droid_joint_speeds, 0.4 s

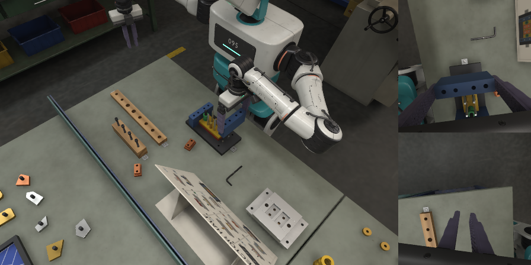R joints 98 90 -75 115 100 -110 -48, 331 -441 193, 1 0 -100, -97 26 -1, 22. L joints 95 47 -74 134 107 -102 0, 297 165 170, -1 1 -100, 100 1 -1, 120. Torso joints 361. Base. Camera 820 543 983, -39 -42 -82, -74 67 1

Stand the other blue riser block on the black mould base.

[-0.01, 0.01, -0.01, 0.00, -0.01, 0.02, -0.01, 0.83, -0.32, -0.01, -0.32, 0.11, -0.53, 0.24, 0.02, 0.14, 0.004, 0.000, 0.000, 0.000]
